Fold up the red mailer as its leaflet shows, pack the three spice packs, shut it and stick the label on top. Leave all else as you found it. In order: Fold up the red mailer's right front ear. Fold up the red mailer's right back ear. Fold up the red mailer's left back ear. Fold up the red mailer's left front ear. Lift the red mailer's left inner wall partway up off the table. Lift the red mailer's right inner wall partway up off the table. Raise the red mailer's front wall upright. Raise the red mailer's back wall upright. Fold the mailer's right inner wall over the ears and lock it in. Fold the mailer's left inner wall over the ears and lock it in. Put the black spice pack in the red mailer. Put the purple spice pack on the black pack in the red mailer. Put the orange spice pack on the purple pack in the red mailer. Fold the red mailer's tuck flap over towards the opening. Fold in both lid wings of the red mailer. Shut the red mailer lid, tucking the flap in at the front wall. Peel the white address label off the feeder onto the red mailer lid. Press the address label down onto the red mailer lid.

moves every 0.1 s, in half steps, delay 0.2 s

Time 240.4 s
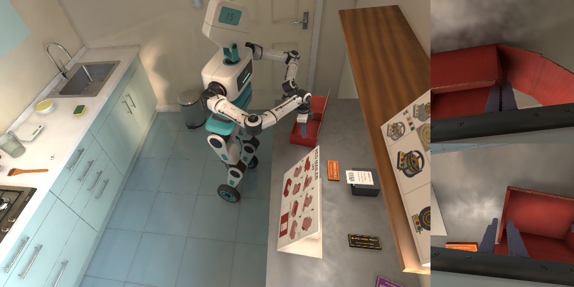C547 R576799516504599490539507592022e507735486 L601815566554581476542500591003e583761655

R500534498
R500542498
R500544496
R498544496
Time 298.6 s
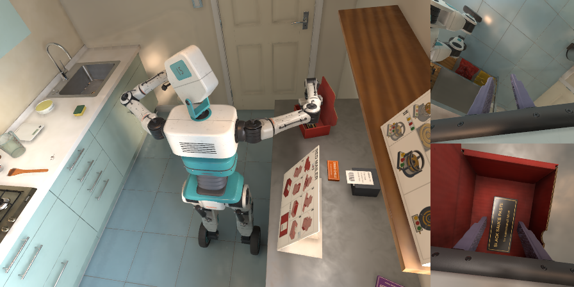C547 R595819558501598479400500492072e576742500 L415767577516598507445503583040e336728556

hold
R500492500
R500446500
R500398500e507458493
R492380499502500500500
R478384500502500500500
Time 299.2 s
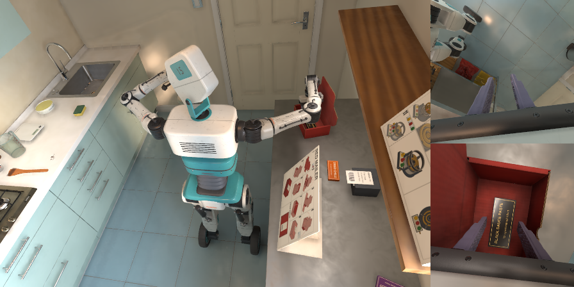C547 R595811558502598479400500492072e577741500 L416767577516598507445503583040e336728556

R443408505506498503500
R407434507510498505503
R387450507512498505500
R383456509514498505500
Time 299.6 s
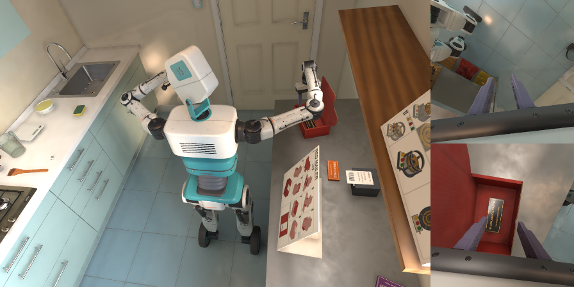C547 R586788559501599484400499491072e578732497 L415767577516598507445503583040e336728556

R381458508513498507500e500486496
R379460508513498507500
R379460508513498507500
R379460508513498507503
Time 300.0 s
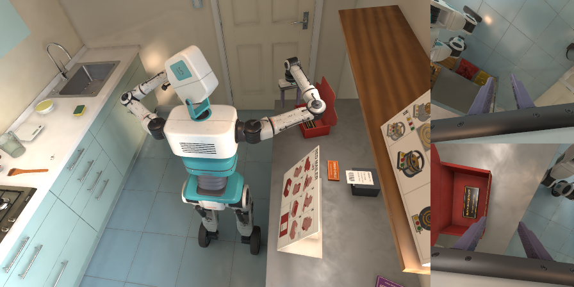C547 R560777560498600494401498489075e579730494 L416767577516598507445503583040e336728556

R378458510515498508500
R378458510515498508500
R378458510513498507500
R383458509513498507500e477474548
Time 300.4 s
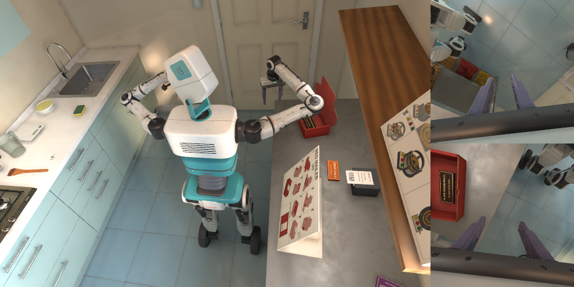C547 R534768562495600506401496487078e577728499 L415767577516598507445503583040e336728556

R401464506511498507500
R425474505507498507500
R457488504
hold
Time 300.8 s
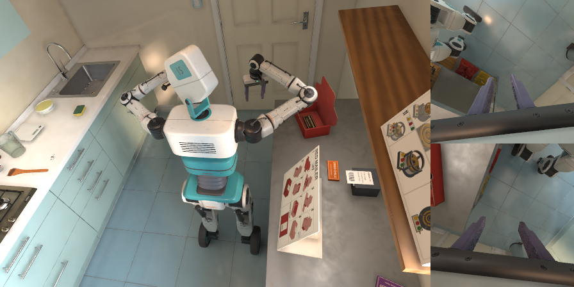C547 R511759563491598515401493485078e572723509 L415767577516598507445503583040e336728556

hold
hold
hold
hold
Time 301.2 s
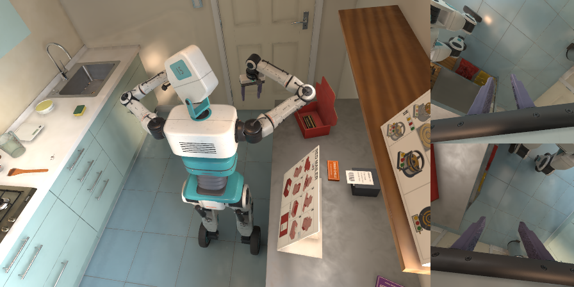C547 R507759563489598516402492485078e570722512 L416767576516598507445503583040e336728556

B496500500
B490500501
B484500501
B478500501
B471500502
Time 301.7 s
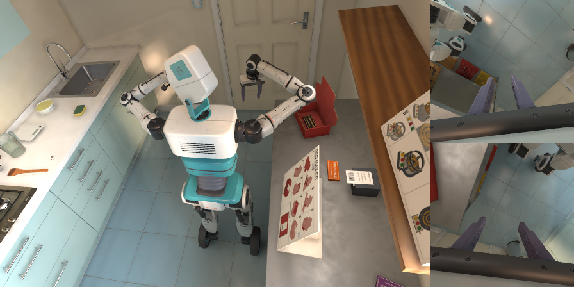C547 R507759562489598515402491485078e570722510 L415767575516598507445503583040e336728554

B465500502
B460500502
B455500503
R500498500 B450500504
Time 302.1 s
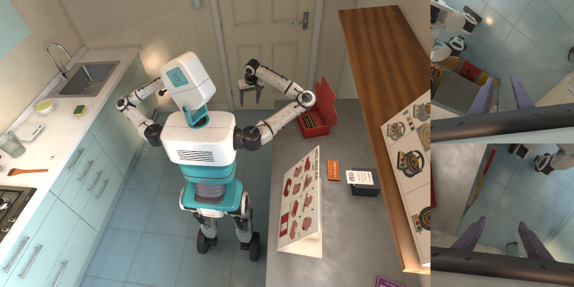C547 R504759550489598515402491484078e567722499 L412767563516598507445503583040e333728541

B445500504
B441500503
B438499504
B435499504
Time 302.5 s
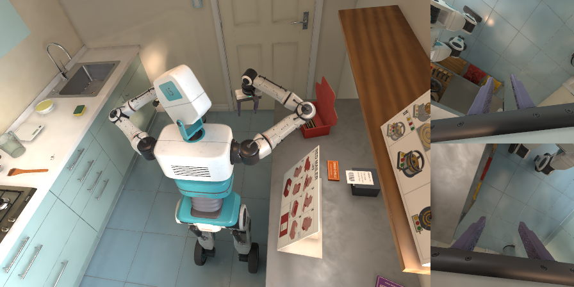C547 R499759529489598515402491483078e562722478 L407767540516598507444503583040e328728518

B433500504
B431500504
B430500505
B429500505
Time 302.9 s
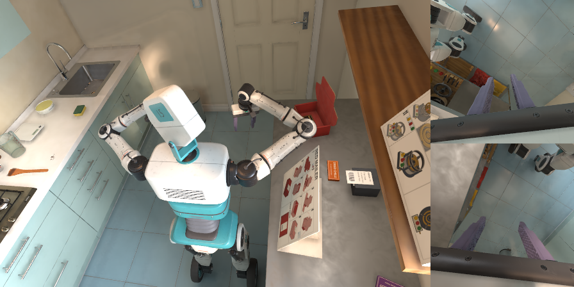C547 R493758501489598515402491482078e557722451 L401767511516598507443503582040e322728488

B429500504
B430499504
B432499504
B434500505
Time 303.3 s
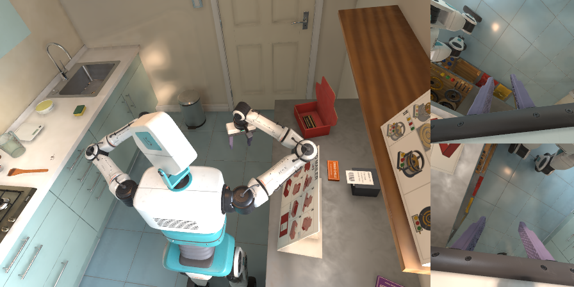C547 R486758471488598515402491481078e551722422 L394767480516598508442503581040e315728455

B436500504
B438500504
B442500504
B446500503
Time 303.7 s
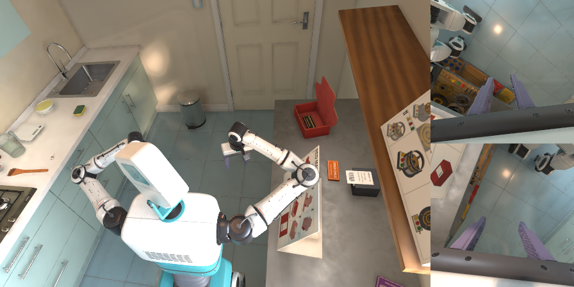C547 R480758442488598515403492479078e546722394 L388767449516598508440503580040e310728424

B451500503
B456500503
B461500503
B467500502
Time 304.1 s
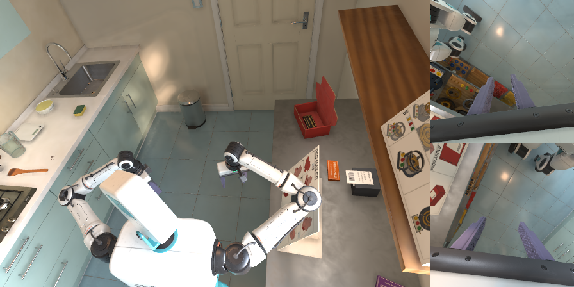C547 R476758418488598515403492478078e542722371 L383767425516598508440503580040e306728399

B473500501
B479500501
B485500501
B492500501
